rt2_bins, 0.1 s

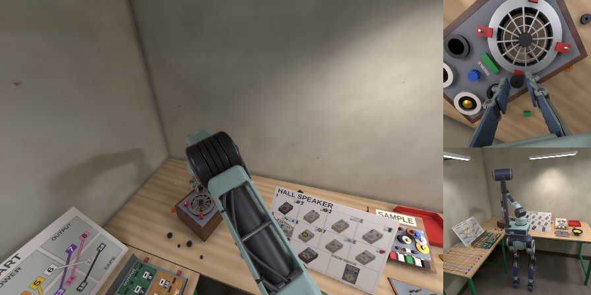R 482 420 955, 0 1 -100, -76 65 0, 33. Base. Head 17 35. Camera 5 160 1575, 79 23 -57, 29 -96 0

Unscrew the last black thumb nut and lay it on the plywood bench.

0 128 128 128 128 128 126 194 128 128 128 128 128
